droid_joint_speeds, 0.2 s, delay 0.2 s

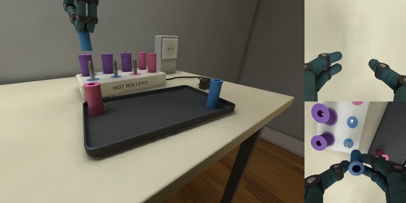R joints 120 52 -67 85 100 -103 -133, 545 -102 977, -2 -1 -100, -97 -26 2, 16, tips 0 -17 145, 12 16 147, -12 16 146. L joints 92 82 -43 115 -79 104 57, 454 269 950, 0 -2 -100, 100 0 0, 46, tips 0 32 146, 12 -31 147, -12 -31 147. Torso joints 381. Base. Head -33 24. Camera 172 -50 938, 77 -50 -41, -55 -84 0

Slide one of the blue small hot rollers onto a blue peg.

[-0.06, -0.02, -0.01, 0.00, -0.05, 0.05, -0.01, 0.99, 0.000, 0.000, 0.000, 0.000, 0.000, 0.000, 0.000, 0.000, 0.000, 0.00, 0.00, 0.00, 0.00, 0.00, 0.00, 0.00, 0.64, 0.000, 0.000, 0.000, 0.000, 0.000, 0.000, 0.000, 0.000, 0.000, 0.000, 0.000, 0.000, 0.00, 0.00, 0.00]
